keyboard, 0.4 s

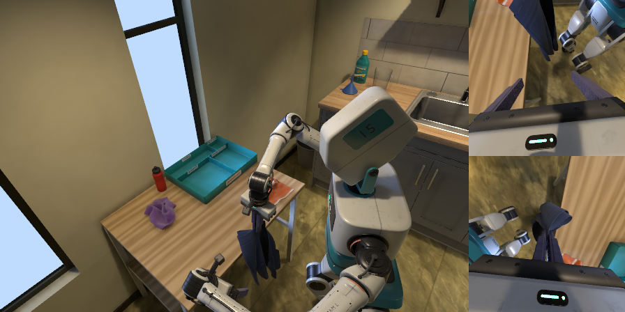R 25 920 703, -5 100 4, -75 -6 66, 6. L -91 992 521, 29 85 45, 85 -2 -52, 128. Base. Camera 1132, -4 62 79, 100 7 0

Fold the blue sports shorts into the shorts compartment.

R> a3 f56 w2 k1 l1 x2
